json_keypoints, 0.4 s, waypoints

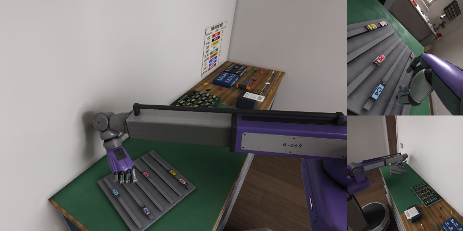R 731 171 39, 6 13 -99, -90 44 0, 18, tips 17 22 104, 17 74 105, 7 36 87, -9 31 78, -18 32 70. Base. Camera 393 563 654, 30 -78 -55, -93 -37 2
{"arm": {"points": [723.7, 154.9, 157.4, 748.5, 162.5, 38.7, 714.4, 179.1, 38.7], "thumb": [17.2, 22.0, 104.4], "index": [17.3, 73.7, 104.7], "middle": [6.5, 36.2, 86.8], "ring": [-8.6, 31.4, 78.4], "little": [-18.0, 32.1, 70.0]}, "base": [0.0, 0.0, 0.000]}

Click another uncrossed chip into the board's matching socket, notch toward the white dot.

{"arm": {"points": [724.0, 153.8, 157.6, 748.1, 161.5, 38.8, 714.7, 178.0, 39.0], "thumb": [17.1, 21.6, 104.3], "index": [17.2, 73.7, 104.6], "middle": [6.7, 36.5, 86.0], "ring": [-8.5, 31.6, 77.2], "little": [-17.9, 32.2, 70.6]}, "base": [10.4, 47.8, 0.000]}
